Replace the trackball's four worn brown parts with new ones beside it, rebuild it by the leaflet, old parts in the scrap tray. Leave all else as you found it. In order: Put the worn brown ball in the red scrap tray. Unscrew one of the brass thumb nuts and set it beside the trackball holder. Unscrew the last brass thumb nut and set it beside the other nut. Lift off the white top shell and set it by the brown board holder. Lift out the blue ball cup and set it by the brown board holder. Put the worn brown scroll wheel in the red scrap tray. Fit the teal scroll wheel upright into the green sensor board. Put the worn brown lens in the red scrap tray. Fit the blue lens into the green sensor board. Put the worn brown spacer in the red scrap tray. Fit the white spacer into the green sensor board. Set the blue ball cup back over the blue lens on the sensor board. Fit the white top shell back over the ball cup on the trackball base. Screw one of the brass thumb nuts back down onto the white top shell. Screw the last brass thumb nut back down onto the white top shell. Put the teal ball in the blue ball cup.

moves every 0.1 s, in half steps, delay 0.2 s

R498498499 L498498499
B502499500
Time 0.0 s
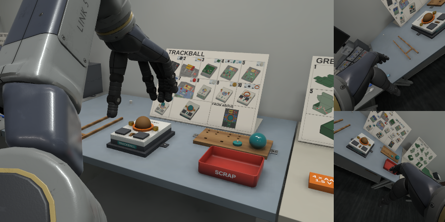C518 R487533367500600500557500582096t515488623i521606624m504606625r487607622l472604602e479530284 L385548453500600500443500418096t515512623i521394624m504394625r487393622l472396602e307543425

B508497501
B516493503
B524490505
B531487506
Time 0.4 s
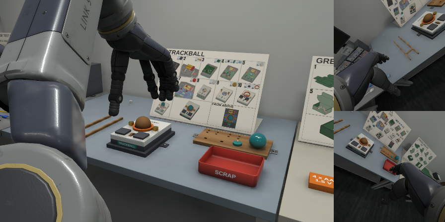C518 R488532368500600500557500582096t515488623i521606624m504606625r487607622l472604602e480530285 L386547454500600500444500417096t515512623i521394624m504394625r487393622l472396602e308542425

R502502499 B538484506
L499500498 B544482507
B549480509
B553479509
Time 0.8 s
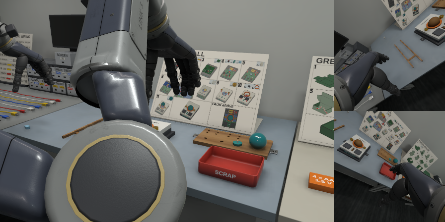C518 R503533381500600500555500584096t515488623i521606624m504606625r487607622l472604602e497530299 L399547465500600500445500416096t515512623i521394624m504394625r487393622l472396602e322543435

B556478510
B557477510
B558476510
B558476510
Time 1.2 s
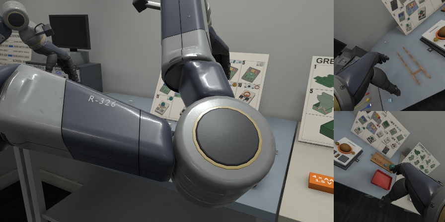C518 R520533398500600500553500585096t515488623i521606624m504606625r487607622l472604602e513530313 L413548479500600500448500415096t515512623i521394624m504394625r487393622l472396602e335543445

B556477510
B553479509
B550480508
B545482508
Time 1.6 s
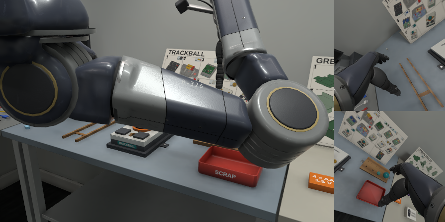C518 R540533418500600500550500587096t515488623i521606624m504606625r487607622l472604602e535530332 L431548496500600500450500413096t515512623i521394624m504394625r487393622l472396602e353543459

B539484507
B532486506
B525489505
B518493503
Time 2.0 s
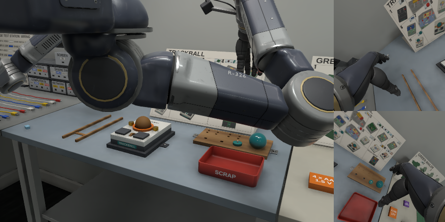C518 R555533435500600500548500588096t515488623i521606624m504606625r487607622l472604602e555530351 L445548510500600500452500412096t515512623i521394624m504394625r487393622l472396602e370543473

B510496501
hold
hold
hold
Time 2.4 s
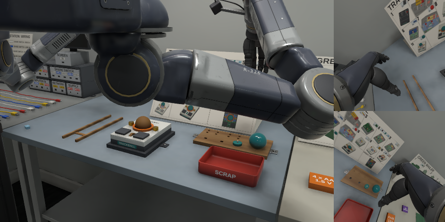C518 R559533439500600500547500588096t515488623i521606624m504606625r487607622l472604602e559530356 L448548513500600500453500412096t515512623i521394624m504394625r487393622l472396602e373543476

L500500500
hold
hold
hold
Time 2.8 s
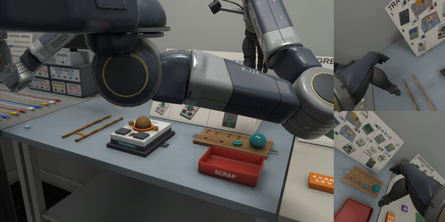C518 R559533439500600500547500588096t515488623i521606624m504606625r487607622l472604602e559530356 L448548513500600500453500412096t515512623i521394624m504394625r487393622l472396602e373543476

hold
hold
R498490499e499490502 L498490499e502490501
R498476499e499476502 L500476500e502476501
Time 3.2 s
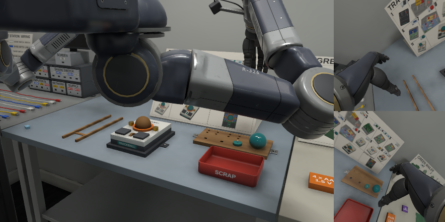C518 R559533439500600500547500588096t515488623i521606624m504606625r487607622l472604602e559530356 L448548513500600500453500412096t515512623i521394624m504394625r487393622l472396602e374543476

R498464499e499464502 L499464498e502464501
R499464498e499466502 L499464498e500464500
R499474498e499476502 L499474498e500476500
hold
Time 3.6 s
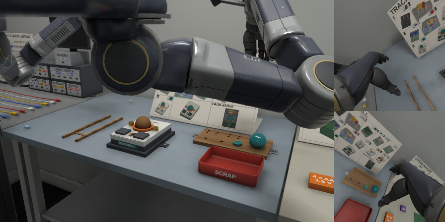C518 R559526439500600500547500588096t515488623i521606624m504606625r487607622l472604602e559524356 L448541513500600500453500412096t515512623i521394624m504394625r487393622l472396602e374536476

hold
hold
hold
hold
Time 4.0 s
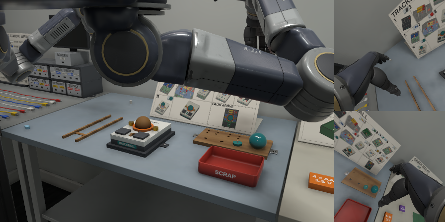C518 R559526439500600500547500588096t515488623i521606624m504606625r487607622l472604602e559523356 L448540513500600500453500412096t515512623i521394624m504394625r487393622l472396602e374535476

hold
Ri501500500r500495501
Rm501500500r500472499l501485506
Ri502500500m502500500r501440477l505454502
Rr502441452l507437478
Rr505465447l506452454
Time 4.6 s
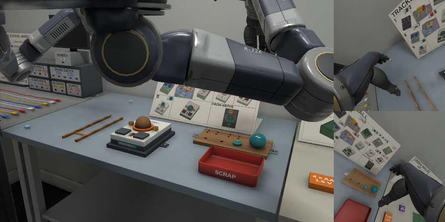C518 R559525439500600500547500588096t515488623i522605624m504606625r487589622l472596606e559523356 L448540513500600500453500412096t515512623i521394624m504394625r487393622l472396602e374535476

Rr503492467l505480457
Rr500499491l500498477
Rr500500498l501500496
R494500498t500506501i501490501m500493500r499500498l500501497 L495500496
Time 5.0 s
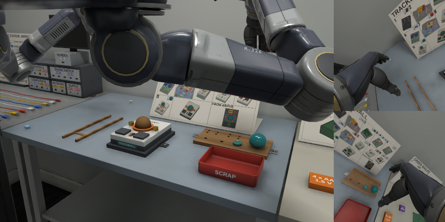C518 R559525439500600500547500588096t515488623i523606624m506606625r491540568l479538564e559523356 L448540513500600500453500412096t515512623i521394624m504394625r487393622l472396602e374535476

R485504502t500512501i501485501m500488500 L485504493
R469510505t500512501m500488500l500501498 L472512488
R447518511t500506500i500496500m500495500 L454522478
R426528517t500505500i500499500m500495500 L438528469
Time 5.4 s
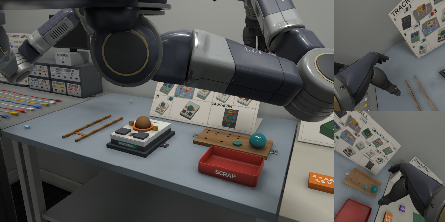C518 R558526439500600500547500588090t515494624i524596626m506600625r490540567l479539560e559523356 L447540512500600500453500412096t515512623i521394624m504394625r487393622l472396602e373536476

R412534522t500509501i499496500r500500499l500500499e497508537 L426534463
R406536522t500502500i500499500m501499500r501500500l501500500e495508544 L424538462
R404536521m501499500e492506554 L431540465
R406536522e495492553 L449536474
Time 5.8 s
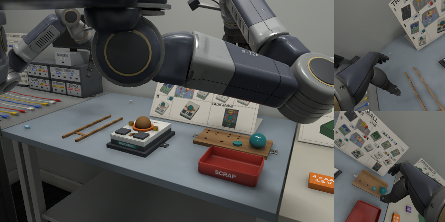C518 R541533444500600500547500588071t515505625i524589625m506591625r490540566l478539559e559526364 L432548506500600500453500412096t515512623i521394624m504394625r487393622l472396602e360547464

R408536522t500499500m500499500r499500500e497474551 L473528486
R408536520r499500500e490480562 L490520493
R406538520e479494575 L497510497
R406538522e474500580
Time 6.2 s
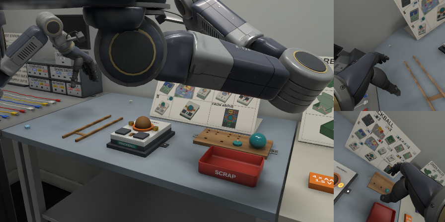C518 R523540448500600500547500588073t515503624i524590625m507591625r491540566l479539560e558523373 L423554501500600500453500412096t515512623i521394624m504394625r487393622l472396602e355553456

R406536522e472478579
R406536522e463474583
R408538520e455492580
R418546517e452514569
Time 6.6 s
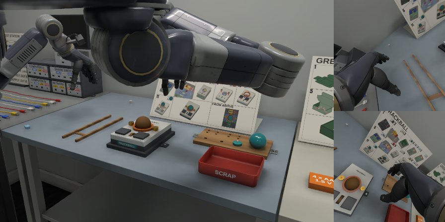C518 R502548454500600500547500588073t515503625i524590625m507591625r490540566l479539560e553520390 L423556501500600500453500412096t515512623i521394624m504394625r487393622l472396602e355554455

R438556513e458526548
R462558507e474526525
R483542501
R496524499
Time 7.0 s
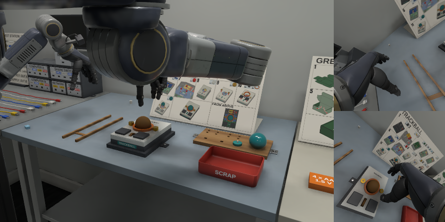C518 R484560458500600500547500588073t515503625i524590625m507591625r490540566l479539560e543523406 L423556501500600500453500412096t515512623i521394624m504394625r487393622l472396602e355554455

R499512498
hold
hold
hold
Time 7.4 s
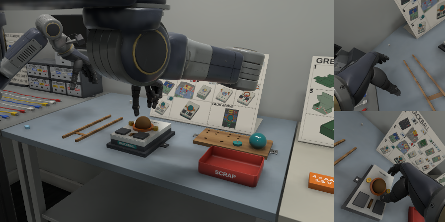C518 R483566459500600500547500588073t515503625i524590625m507591625r490540566l479539560e542525406 L423556501500600500453500412096t515512623i521394624m504394625r487393622l472396602e355554455

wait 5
R501498496
L501498496
hold
hold
hold
R497510497
R492524498
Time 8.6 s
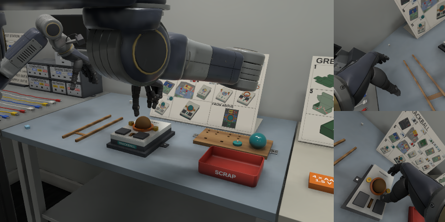C518 R483566459500600500547500588073t515503625i524590625m507591625r490540566l479539560e542525406 L423556501500600500453500412096t515512623i521394624m504394625r487393622l472396602e355554455

R490540497
R492546498t500503500i500496500m500496500
R496540499t500511500i500488500m500488500e497514497
R501526498t500511500m500488500
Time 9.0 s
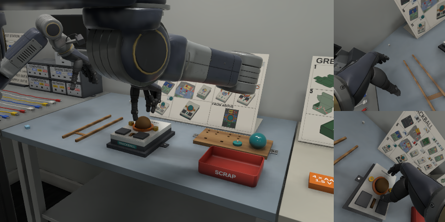C518 R481572459500600500547500588073t515503625i524590625m507591625r490540566l479539560e541529406 L423556501500600500453500412096t515512623i521394624m504394625r487393622l472396602e355554455

R501512496t500511500i500489500m500488500
Rt500503500i500495500m500495500
Rt500502500i500496500m500496500
Ri499499500m500499500
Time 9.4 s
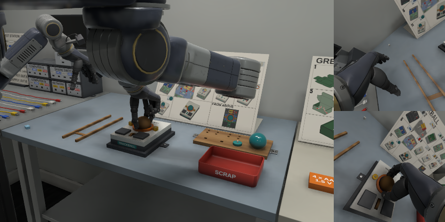C518 R481577459500600500547500588049t515514625i524578626m507578626r490540566l479539560e541530405 L423556501500600500453500412096t515512623i521394624m504394625r487393622l472396602e355554455

Rt500506499i499497499m500497499r500501498l500500498
Rt501510498i499495499m500495498r500500497l500500497
Ri500494499m500494498
R501488498t500511499i500492500m500493499r500500497l501500497
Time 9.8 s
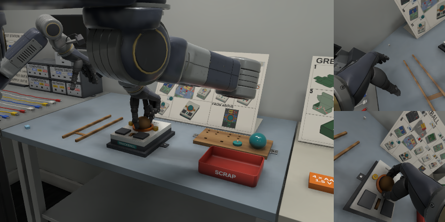C518 R481577459500600500547500588047t515515624i524577625m507577625r490540565l479539559e541530405 L423556501500600500453500412096t515512623i521394624m504394625r487393622l472396602e355554455

R501474498r500500497
R501462498i499493499l501501498
R501456498i499494499r500500497l500500498
R509446492e506474502
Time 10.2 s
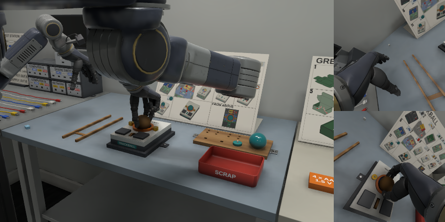C518 R481575459500600500547500588046t515515624i524576626m507576625r490540562l479539556e541529405 L423556501500600500453500412096t515512623i521394624m504394625r487393622l472396602e355554455

R520442481t501513498i499495499r500501497l500500498e518470489
R548458460e541482454
R570478442e558498419
R581492431r500501498l500501499e561504393
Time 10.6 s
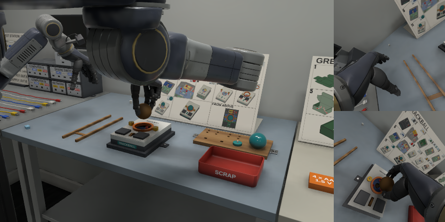C518 R484563456500600500547500588046t515515624i524576626m507576625r490540559l479540553e545524402 L423556501500600500453500412096t515512623i521394624m504394625r487393622l472396602e355554455

R584496429e556504377
R584498429e546504361
R583500431r499501499l500501499e533506349
R583500431e515506339
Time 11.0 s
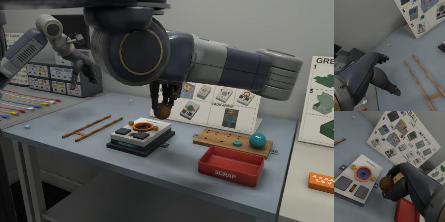C518 R499561443500600500547500588046t515515624i524576625m507576626r490541557l478540552e555524383 L423556501500600500453500412096t515512623i521394624m504394625r487393622l472396602e355554455

R584498429e494506331 L499498498
R584498429e472506331
R581504432e452510341
R569524444e442520368
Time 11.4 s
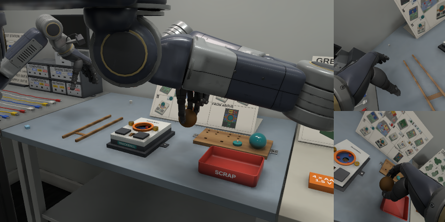C518 R518561428500600500547500588046t515515624i524576625m507576626r490542556l478541551e558526348 L423556501500600500453500412096t515512623i521394624m504394625r487393622l472396602e355554455

R553542457e443524406
R528542475501502498500e461520449
R509530490
R501516498
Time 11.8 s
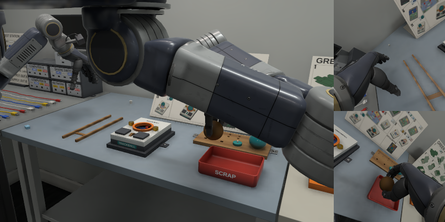C518 R533567415500600500548500588046t515515624i524576625m507576626r490542556l478541551e544530317 L423555501500600500453500412096t515512623i521394624m504394625r487393622l472396602e355554455

hold
hold
R499498498
hold
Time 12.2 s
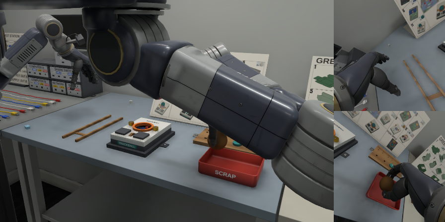C518 R534571415500600500548500588046t515515624i524576625m507576626r490542556l478541551e543532316 L423556501500600500453500412096t515512623i521394624m504394625r487393622l472396602e355554455

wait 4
R496498499
hold
R498500499
hold
hold
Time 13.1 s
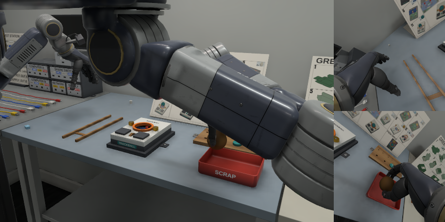C518 R533571415500600500548500588046t515515624i524576625m507576626r490542556l478541551e543532317 L423556501500600500453500412096t515512623i521394624m504394625r487393622l472396602e355554455

R498512499500498500500
R498526501
R499542502
R500552500500500500500t501509499i500496499m499495498r500501500
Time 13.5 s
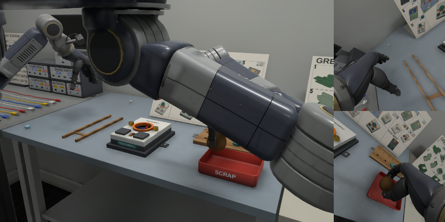C518 R533574415500600500547500588046t515515624i524576625m507576626r490542556l478541551e543534316 L423556501500600500453500412096t515512623i521394624m504394625r487393622l472396602e355554455

R498544499t500503500i500499500m500498500
R498528499t500499500i500501500m500501500r500499500
R499512498t500498500i500502500m501502500r500499500
R499502498500500500500t500497500i500503500m500503500
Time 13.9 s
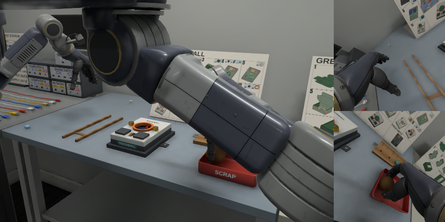C518 R533583416500600500547500588047t515514624i524576625m506576626r490543556l478541551e540538316 L423556501500600500453500412096t515512623i521394624m504394625r487393622l472396602e355554455

Rt500496500i500504500m500504500
Rt500494500i500507500m500508500r500500503l500500503
Rt500496500i500506500r500499504l500499503
Rt500498500m500504500r500499508l501498506
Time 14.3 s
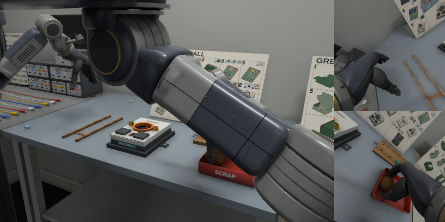C518 R533584416500600500547500588057t515510624i524581625m507582626r490542557l478541552e539539315 L423556501500600500453500412096t515512623i521394624m504394625r487393622l472396602e355554455

hold
Rl500500503 Li499500500m500507500r500502500
Rr500500502l500500502 Li497500500m500533494r500520501l501508504
Li495500500m501556473r501552487l503537506
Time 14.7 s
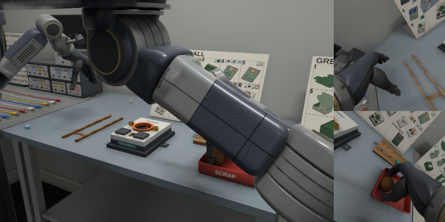C518 R533584416500600500547500588063t515508624i524585625m507586626r490540564l478540557e539539315 L423556501500600500453500412096t515512623i521394624m504395625r487394622l472396602e355554455

Rr500500501 Li495500500m502552457r502563458l507561486
Rr500500501l501500501 Lm502529460r502543447l506555457
Lr502515460l505527453
Lm501502491r501502486
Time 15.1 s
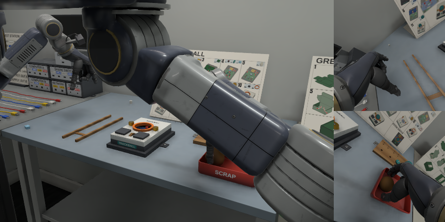C518 R533584416500600500547500588063t515508624i524585625m507586626r490540566l478539559e539539315 L423556501500600500453500412072t515512623i515395624m506455586r489459585l478457590e355554455

Lm500500494r500500498l500499491
Lm500500496r500500498
R500498500 L499500498500502500500t500496501i500509502r500499496l500500499
R501488498 L504500495500506500500t500488501i500517499l500500499
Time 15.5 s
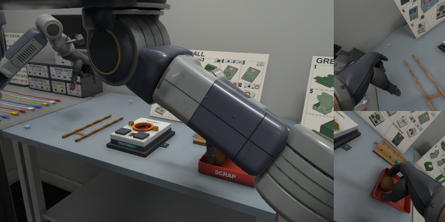C518 R533584416500600500547500588063t515508624i524585625m507586626r490540566l479540559e539539315 L423556501500600500453500412072t515512623i515395624m506456575r490460569l479461561e355554455

R501472498 L509502492500510500500t500489501i500516497
R500446500 L519504485501518498500t500488499i500512490
R500426500e531458516 L528504477501528498500t500490494i501512484
R505410506e539446524 L533506474500534500500t500488487i501511487
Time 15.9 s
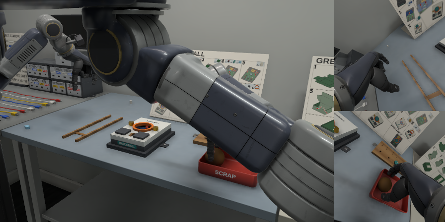C518 R533579416500600500547500588063t515508624i524585625m507586626r490540566l479540559e540538316 L425556500500600500448500415052t515501624i515412622m506456574r490460566l479461560e355554455

R514406515e540444535 L536508471500536500500t500488484i501510492
R531418535e542448548 L536508471500538500500t501489487i501510498
R546438554e540456560 L536508471500538500500t501488494i500505500
R554464562 L536508471500538500500t501490498i500505500
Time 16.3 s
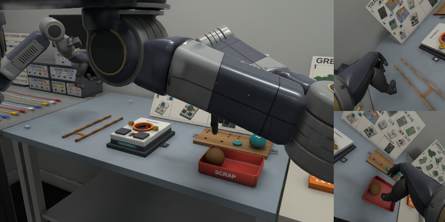C518 R536560418500600500547500588063t515508624i524585625m507586626r490540566l479540559e548527320 L432558494500600500428500431030t516486610i516426608m506456574r490460566l479461560e357555455

R552486557 L536508471500538500500t500497499i500502499e508498509
R537502538 L536508471501538498500t501491497i502511495m500500497r500500498l500500498e510496509
R518510518 L536506469501538498500t500501500i500501500m500500499r500501500l501500500
R505510504 L536506469501536498500t501499500i500499501m500500501r500500501l501500500
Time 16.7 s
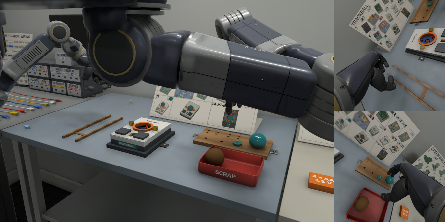C518 R548554431499600499547501588063t515508624i524585625m507586626r490540566l479540559e555521334 L441560488500600500409500458015t517475606i518434606m506456574r490460566l479461559e359555457

L536508471500536500500t501493498i501505499m500500499r500500499l500500499
L536508471498538499500t500499500i500498501m500500501r500499500l500500501
L536508471498538499500
L536508471500538500500r500500501l500500501
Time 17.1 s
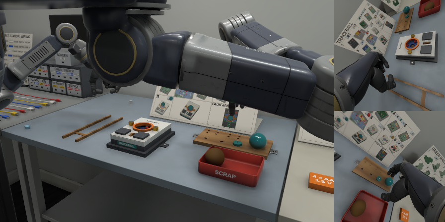C518 R549556432500600500547500588063t515508624i524585625m507586626r490540566l479540559e555522334 L449561482500600500402500481009t518471605i518437606m506457573r490460565l479461559e362555460

L536508471501538498500t500502501
L536506471501538498500
L536506471500536500500
L536508471500536500500e530486524
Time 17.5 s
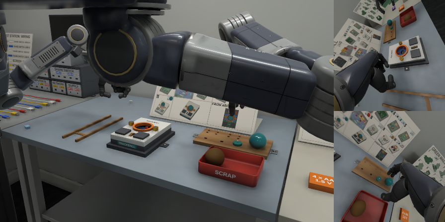C518 R549556432500600500547500588063t515508624i524585625m507586626r490540566l479540559e555522334 L458564475500600500401500514014t517473606i518433608m506457574r490460566l479461560e370553464

L536508471500538500500
L535508473500538500500
L533510472501536498500
L528522475501530498500
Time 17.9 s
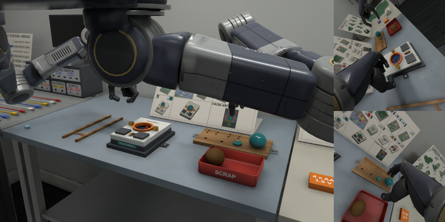C518 R549556432500600500547500588063t515508624i524585625m507586626r490540566l479540559e555522334 L465565470499600500408499538014t517473606i518433608m506457574r490460566l479461560e375551468

R498498499 L520534481500522500500
L511536491500512500500
L504528495501506498500
L499516498
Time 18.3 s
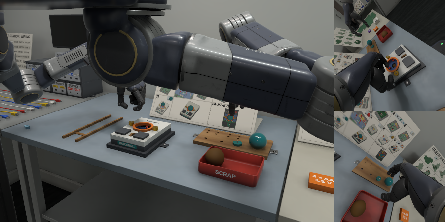C518 R549556432500600500547500588063t515508624i524585625m507586626r490540566l479540559e555522334 L471571465500600500417499556014t517473606i518433608m506457574r490460566l479461560e383551470

L496506499500500500500
hold
hold
hold
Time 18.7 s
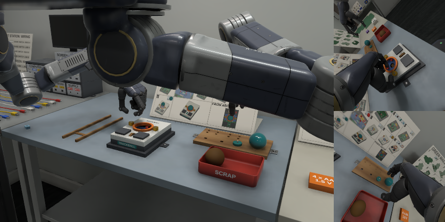C518 R549556432500600500547500588063t515508624i524585625m507586626r490540566l479540559e555522334 L471574465500600500418500557014t517473606i518433608m506457574r490460566l479461560e383553469

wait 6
L496500499500504500500
L496502499500508500500
L498502499500512500500
L500502500500516500500
L500504500500518500500
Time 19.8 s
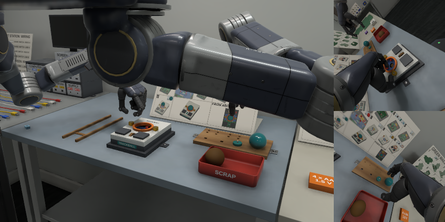C518 R549556432500600500547500588063t515508624i524585625m507586626r490540566l479540559e555522334 L471575465500600500420500561014t517473606i518433608m506457574r490460566l479461560e383553469

L499504498500520500500e508488509
L499504498500520500500
L499504498500520500500
L499504498498518499500
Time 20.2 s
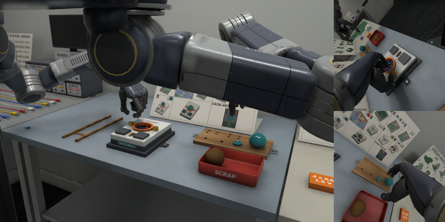C518 R549556432500600500547500588063t515508624i524585625m507586626r490540566l479540559e555522334 L471576465500600500431500572014t517473606i518433608m506457574r490460566l479461560e386550471

L498504499498518499500
L498510499501516498500
L499516498501512498500
L498520499500508500500
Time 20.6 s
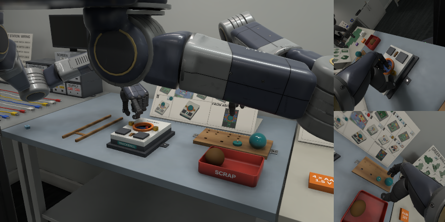C518 R549556432500600500547500588063t515508624i524585625m507586626r490540566l479540559e555522334 L471577465500600499441500580014t517473606i518433608m506457574r490460566l479461560e388550471

L496520499500506500500
L497514497500520500500t500497499i500503499m500500499r500500499l500500499
L499506498502540501500t500499500i499500500m500500501r499500500l501500500
L501500498502564501500t500497499i500503499m500500499r500500499l500500499e553462524
